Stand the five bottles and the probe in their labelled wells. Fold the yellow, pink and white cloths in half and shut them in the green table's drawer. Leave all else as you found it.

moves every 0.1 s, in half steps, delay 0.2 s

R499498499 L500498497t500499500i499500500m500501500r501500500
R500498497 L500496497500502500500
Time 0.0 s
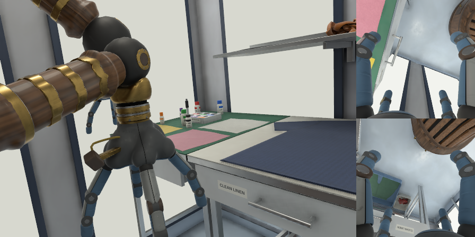C510 R481563365500600500466500594195t500390679i609500679m500609679r391500679e429509276 L434544504500600500534500406195t500610679i610500679m500390679r390500679e463478404

R500498494 L500496494500504500500
R501496487500502500500t500502501i498500501m500498501r502500501 L504494490500508500500t500498501i498500501m500503501r503500501
R501494484t500507502i490500503m500490503r510500503 L507492487500512500500t500494502i492500503m500508503r508500503
R504492481500504500500t500504500i496500500m500496500r504500500 L508490483500516500500t500497500i498500500m500502500r502500500
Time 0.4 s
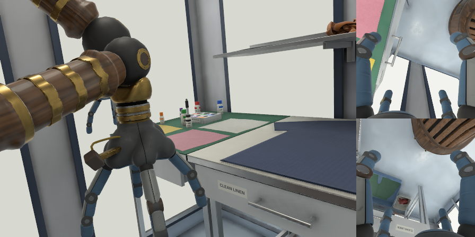C510 R481563364500600500467500594195t500391679i609500679m500609679r391500679e429509275 L434544503500600500531500405195t500608679i608500679m500392679r392500679e462478403

R503492479500504500500t500502499i498500499m500498499r502500499 L509490481500520500500t500493502i489500503m500511503r511500503
R505490477500504500500t500501499i500500498m500500498r500500498 L511490480500522500500t500501498i502500498m500498498r498500498
R505490477500504500500t500502499i498500499m500498499r502500499 L512490478501522499500t500499498i500500498m500500498r500500498
R505492477500504500500t500504499i496500499m500496499r504500499 L512490478501522499500t500499499i501500498m500499498r499500498
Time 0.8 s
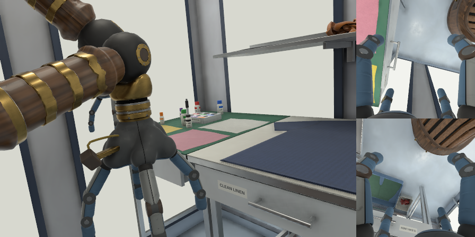C510 R482561360500600500469500595188t500396679i603500679m500603679r397500679e427509273 L437542500500600500517500401183t500602680i600500681m500400681r400500681e461480399

R505492477500504500500t500504500i496500500m500496500r504500500 L511490480500522500500t500496500i498500499m500503499r503500499
R505490477500504500500t500504500i495500500m500495500r505500500 L511488480500520500500t500495500i496500500m500504500r504500500
R505490477500504500500t500503500 L511490480499520499500t500496500i496500500m500504500r504500500
R505490477500504500500t500503500i495500500m500495500r505500500 L512490478497522500500t500497500i496500500m500504500r504500500
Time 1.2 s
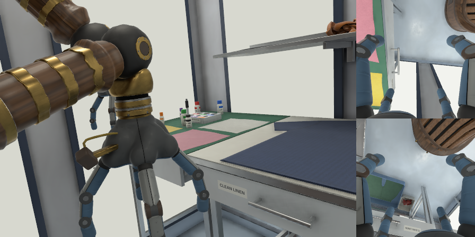C510 R483560355500600500472500596178t500401679i598500679m500598679r402500679e426509271 L439540496500600501500501400179t500599679i600500679m500401679r401500679e458483393

R503490476500504500500t500503500 L511490480500522500500t500498500i496500500m500504500r504500500
R503492476500504500500t500503500i495500500m500495500r505500500 L511490480500522500500t500498500i496500500m500504500r504500500e506496481
R505492477500504500500t500503500i496500500m500496500r504500500 L512490478500522500500t500497500i496500500m500504500r504500500e523482484
R505490477500504500500t500503500i495500500m500495500r505500500 L512488478500520500500i496500500m500504500r504500500e521484484
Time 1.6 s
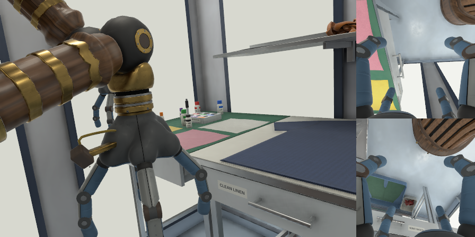C510 R484558351500600500475500597168t500405679i593500679m500593679r407500679e424509268 L442538491500600500483500401170t500595679i595500679m500406679r406500679e457484390

R505490477500504500500t500503500i496500500m500496500r504500500 L511488480500520500500t500497500i496500500m500504500r504500500e513490483
R505492477499504499500t500504500i495500500m500495500r505500500 L511490480500522500500t500495500i496500500m500505500r504500500e519484485
R505492477499504499500t500504500i496500500m500496500r504500500 L512490478500522500500t500496500i496500500m500505500r505500500e528476485
R503492476500504500500t500504500i495500500m500495500r505500500 L511490480499520501500t500492500i496500500m500505500r505500500e521482484
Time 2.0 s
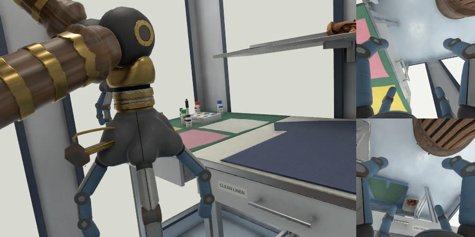C510 R485556346500600500478500598159t500409679i588500679m500588679r412500679e423509266 L445536487500600500467501406161t500591679i590500679m500411679r410500679e461481385

R505490477500504500500t500504500i496500500m500496500r504500500 L512490478499520501500t500497500i495500500m500505500r505500500e504494484
R505490477500504500500t500504500i495500500m500495500r505500500 L511490480500522500500t500494500i495500500m500505500r505500500e502496483
R503490479500504500500t500504500i496500500m500496500r504500500 L509490481500522500500t500499500i495500500m500505500r505500500e516484482
R503492479500504500500t500504500i495500500m500495500r505500500 L511488480500522500500t500494500i495500500m500505500r505500500e516484482
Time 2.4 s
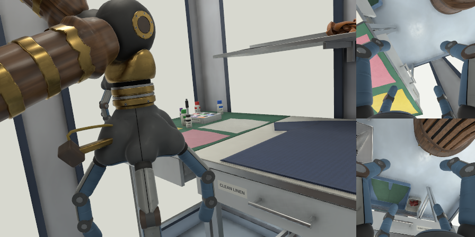C510 R487554341500600500481500598148t500415679i582500679m500582679r418500679e421509264 L447534483500600500452500412148t500585679i585500679m500417679r416500679e464479381

R505492477500504500500t500504500i496500500m500496500r504500500 L513488480500522500500t500498500i495500500m500505500r505500500e513484483
R505490477500504500500t500504500i495500500m500495500r505500500 L511490480500520500500t500493500i495500500m500505500r505500500e509490481
R505490477500504500500t500504500i496500500m500496500r504500500 L511490480500520500500t500498500i495500500m500505500r505500500e511488483
R505490477500504500500t500504500i495500500m500495500r505500500 L511490480500522500500t500493500i495500500m500505500r505500500e508490483
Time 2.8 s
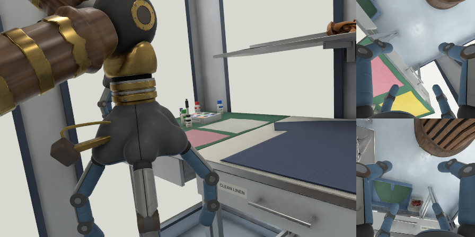C510 R488552337500600500484500599138t500420679i577500679m500577679r423500679e419508263 L450532479500600500438500421137t500580679i579500679m500422679r422500679e466476377

R503490479500504500500t500504500i496500500m500496500r504500500 L512490481500522500500t500498500i495500500m500504500r505500500e511486483
R502492477499504499500t500504500i495500500m500495500r505500500 L511490480499520501500t500498500i495500500m500505500r505500500e508488483
R503492476499504499500t500505500i496500500m500496500r504500500 L511490480499520501500t500496500i495500500m500504500r505500500e511486483
R505490477500504500500t500505500i495500500m500495500r505500500 L511490480500522500500i495500500m500505500r505500500e509488481
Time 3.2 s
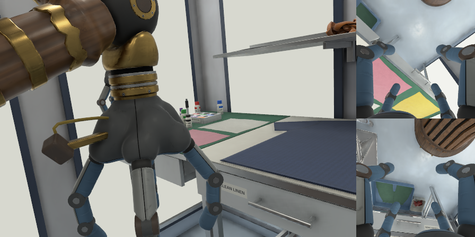C510 R489550332500600500487500599128t500425679i572500679m500572679r428500679e418508261 L453531475500600500426500433128t500575679i573500679m500428679r428500679e468473373

R505490480500504500500t500505500i496500500m500496500r504500500 L511490480500522500500t500495500i495500500m500504500r504500500e501496482
R503492479500504500500t500505500i495500500m500495500r505500500 L509490481500522500500t500495500i495500500m500505500r505500500e502494483
R503492479500504500500t500505500i495500500m500495500r505500500 L509490481500522500500t500495500i495500500m500505500r504500500e513480483
R505490477500504500500t500505500i495500500m500495500r505500500 L511490480500520500500t500495500i495500500m500505500r505500500e513480483
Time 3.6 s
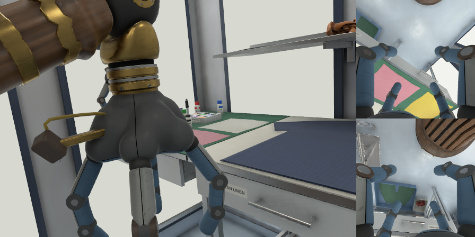C510 R490548327500600500490500600116t500431679i567500679m500567679r433500679e417508260 L455529471500600500416500446116t500569679i567500679m500433679r433500679e469472368

R505490477500504500500t500505500i496500500m500496500r504500500 L512490481500520500500t500495500i495500500m500505500r504500500e502492483
R503492479500504500500t500505500i495500500m500495500r505500500 L512490481500522500500t500495500i495500500m500505500r505500500e502492483
R503490479500504500500t500505500m500496500 L511490480500522500500t500495500i495500500m500504500r505500500e513478483
R503490479500504500500t500505500i495500500m500495500r505500500 L511490480500522500500t500495500i495500500m500505500r505500500e513478483
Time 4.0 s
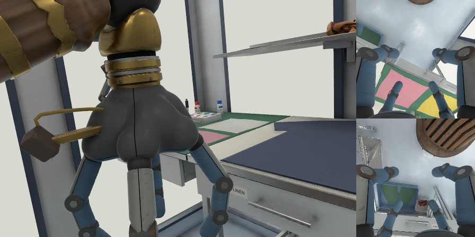C510 R491547323500600500494500600104t500438679i561500679m500561679r439500679e415508258 L458527467500600501408500461104t500562679i561500679m500439679r438500679e471469364

R503492479499504499500t500505500i496500500m500496500r504500500 L511490480500522500500t500496499i495500499m500505499r505500499e502492483
R503492479499504499500t500505500i495500500m500495500r505500500 L509490481500520500500t500490498i486500497m500514497r514500497
R503490479500504500500t500501500i498500500m500498500r502500500 L509490481500520500500t500497500i498500500m500502500r502500500e499494483
R503490479500504500500t500508498i488500497m500488497r512500497 L509492481500522500500t500496501i497500501m500503501r503500501e504488484
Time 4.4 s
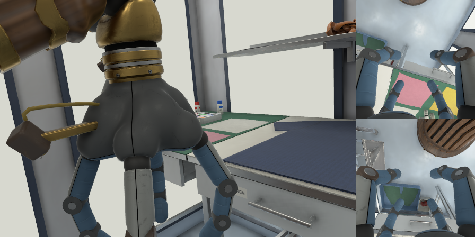C510 R493545318500600500497500600093t500444679i556500679m500556679r444500679e414507257 L461525462500600501403500476089t500555678i553500678m500447678r447500678e471466359

R503490479500504500500t500503500i498500500m500498500r502500500e504498493 L512492481499522501500t500499500i498500500m500502500r502500500
R502494480500504500500t500504501i496500501m500496501r504500501e513498480 L511492483499520501500t500491498i487500497m500513497r513500497e497496486
R499496483t500503501i499500501m500499501r501500501e521496468 L507492487500516500500t500496500i497500500m500503500r503500500e505486488
R499494486500502500500t500503499i495500499m500495499r505500499e530496462 L505494488499512499500t500494499i493500499m500507499r507500499e512480490
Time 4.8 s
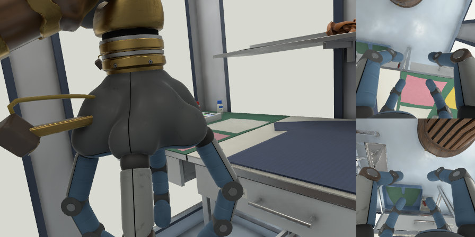C510 R494543313500600500500500600083t500449679i551500678m500551678r449500678e414507255 L463523459499600500400500493077t500550678i547500677m500453677r453500677e471465355

R504492487500504500500t500509497i486500496m500486496r514500496e534494461 L505494488499512499500t500489497i485500496m500515496r515500496e512480490
R505492486t500501500i500500501m500500501r500500501e531494463 L508492486500516500500t500501501i502500501m500498501r498500501e502490486
R504490481500504500500t500505499i494500499m500494499r506500499e527492465 L509490484500520500500t500498500i497500500m500503500r503500500e492500482
R503490479500504500500t500499502i502500502m500502502r498500502e521492468 L509490481500522500500t500503502i506500503m500494503r494500503e488506481
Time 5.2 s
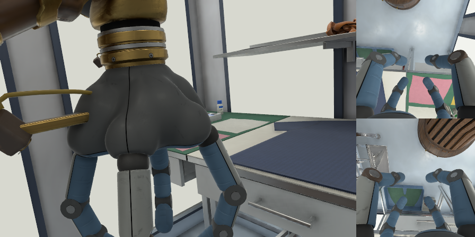C510 R494542310500600500502500600067t500455677i542500677m500542677r458500677e420506246 L465522456500600500400500504058t500541677i537500676m500463676r463500676e473461353

R503490479500504500500t500502501i497500501m500497501r503500501e517492472 L509492481500522500500t500499500i498500500m500501500r501500500e491502481
R503492479500504500500t500502501i498500501m500498501r502500501e513494474 L509492481500522500500t500492497i488500496m500512496r512500496e504484481
R504492481500504500500t500504500i496500500m500496500r504500500e512494478 L509490484500520500500t500497501i498500501m500502501r502500501e515470481
R504492481t500505500i496500500m500496500r504500500e509496481 L509492484500518500500e508480486
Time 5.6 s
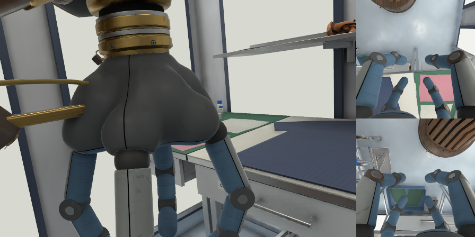C510 R496540306500600500505500600065t500457679i542500679m500541679r458500679e424504238 L468520452500600500402500520059t500541677i537500676m500463676r463500676e471461348

R502492486499502499500t500504500e507496487 L507494487500516500500t500500502i504500503m500497503r497500503
R501494490t500505499i493500498m500493498r507500498e505498491 L503494491500510500500t500499500i498500500m500502500r502500500
R497496494500502500500t500510496i485500494m500485494r515500494e504498496 L501496496500506500500t500493497i489500496m500511496r511500496
R497498497t500501500i498500500m500498500r502500500 Lt500499500i498500500m500502500r502500500
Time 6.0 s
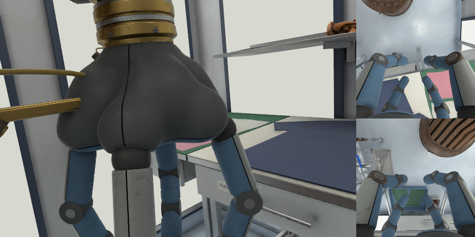C510 R497539302500600500507500600055t500462678i537500678m500537678r463500678e425503235 L470518449500600501405500531056t500539679i537500678m500463678r463500678e472459345

Rt500497502i505500503m500505503r495500503 Lt500496499i495500498m500505498r505500498
Lt500502501i506500502m500494502r494500502
Lt500501501i505500502
Ri502500500m500502500r498500500
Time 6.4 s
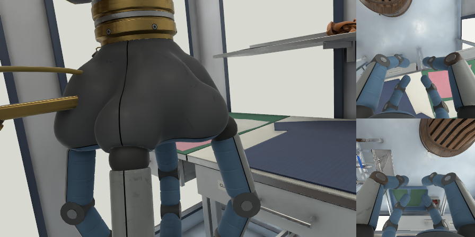C510 R497538302500600500507500600052t500463679i535500679m500535679r465500679e425502234 L470518448500600501406500533047t500535677i532500677m500468677r468500677e471459345

Lt500501501
R496498502 L494498500
hold
R496498502
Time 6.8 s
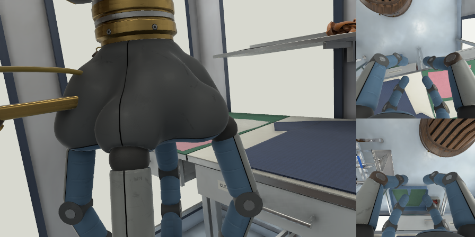C510 R497538302500600500507500600055t500463679i537500679m500537679r463500679e425502234 L470518448500600501405500533054t500537679i537500679m500463678r463500678e471459345

hold
R497498500
hold
B501502500
B503507500
L497500503 B507513500
B510520500
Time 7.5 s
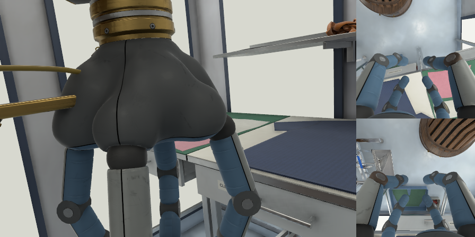C510 R496538302500600500507500600055t500463679i537500679m500537679r463500679e425502235 L470518449500600501405500533055t500537679i537500679m500463678r463500678e471459346

B513526500
B517533500
B520538500
B522543500
